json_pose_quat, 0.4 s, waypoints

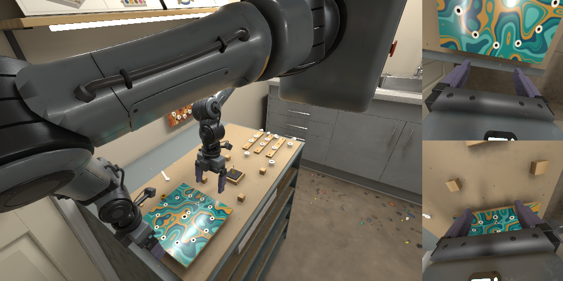R 306 141 82, 0 17 -99, -100 0 0, 94. L 305 434 80, 0 -17 -98, -100 0 0, 94. Base. Camera -86 584 633, 55 -66 -52, -79 -61 -7
{"right": {"position": [0.306, 0.141, 0.082], "rotation": [0.060, -0.706, 0.703, 0.062], "gripper": 0.094}, "left": {"position": [0.305, 0.434, 0.080], "rotation": [0.063, 0.706, -0.703, 0.061], "gripper": 0.094}, "base": [0.000, 0.000, 0.000]}

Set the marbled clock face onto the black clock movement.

{"right": {"position": [0.306, 0.141, 0.072], "rotation": [0.063, -0.707, 0.702, 0.064]}, "left": {"position": [0.305, 0.433, 0.072]}}
